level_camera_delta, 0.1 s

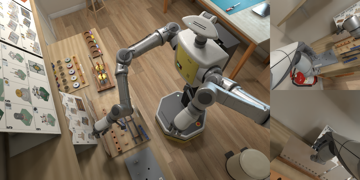R -301 1044 319, -26 96 -11, -87 -28 -40, 13, tips 16 36 134, 25 66 135, 7 65 135, -11 43 71. L 131 807 272, 0 100 0, 76 0 65, 35, tips 14 -25 134, 26 -77 136, 7 -77 135, -11 -43 71. Base. Camera 2061, -7 85 52, 100 8 0

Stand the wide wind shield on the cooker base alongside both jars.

R500500500500500500493t501504500i500497500m500495500r500500500 L500500500500500500499t499500500i500501500r500500500 B500500500
